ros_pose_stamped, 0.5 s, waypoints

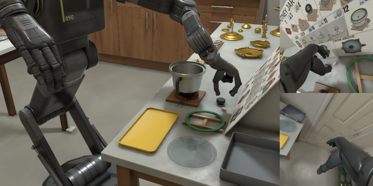R 425 -379 320, 0 0 -100, 100 0 0, 96, tips 15 -12 123, 21 106 124, 4 106 125, -13 107 122, -28 104 102. L 575 239 77, -1 0 -100, -73 -68 0, 36, tips 15 -21 124, 23 -72 126, 7 -72 125, -9 -40 66, -21 -39 60. Base. Camera 991 -700 584, -59 67 -46, 76 65 -3
right_pose: {position: {x: 0.4246, y: -0.3793, z: 0.3196}, orientation: {x: -0.707, y: -0.708, z: 0.001, w: 0.001}}
right_gripper: {position: 0.0960}
right_thumb: {thumb_x: 0.0150, thumb_y: -0.0120, thumb_z: 0.1231}
right_index: {index_x: 0.0211, index_y: 0.1056, index_z: 0.1242}
right_middle: {middle_x: 0.0040, middle_y: 0.1063, middle_z: 0.1253}
right_ring: {ring_x: -0.0125, ring_y: 0.1067, ring_z: 0.1216}
right_little: {little_x: -0.0281, little_y: 0.1044, little_z: 0.1022}
left_pose: {position: {x: 0.5751, y: 0.2389, z: 0.0769}, orientation: {x: 0.917, y: -0.399, z: -0.003, w: 0.001}}
left_gripper: {position: 0.0357}
left_thumb: {thumb_x: 0.0149, thumb_y: -0.0214, thumb_z: 0.1241}
left_index: {index_x: 0.0232, index_y: -0.0720, index_z: 0.1257}
left_middle: {middle_x: 0.0066, middle_y: -0.0722, middle_z: 0.1252}
left_ring: {ring_x: -0.0094, ring_y: -0.0399, ring_z: 0.0660}
left_little: {little_x: -0.0213, little_y: -0.0391, little_z: 0.0598}
base: {forward: 0.0000, left: 0.0000, turn_left: 0.000}

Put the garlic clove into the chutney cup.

right_pose: {position: {x: 0.4246, y: -0.3794, z: 0.3195}, orientation: {x: -0.707, y: -0.708, z: 0.001, w: 0.001}}
left_pose: {position: {x: 0.5750, y: 0.2378, z: 0.0674}, orientation: {x: 0.937, y: -0.349, z: -0.001, w: -0.001}}
left_gripper: {position: 0.0246}
left_thumb: {thumb_x: 0.0149, thumb_y: -0.0264, thumb_z: 0.1241}
left_index: {index_x: 0.0233, index_y: -0.0660, index_z: 0.1257}
left_middle: {middle_x: 0.0066, middle_y: -0.0672, middle_z: 0.1252}
left_ring: {ring_x: -0.0094, ring_y: -0.0399, ring_z: 0.0661}
left_little: {little_x: -0.0211, little_y: -0.0391, little_z: 0.0599}
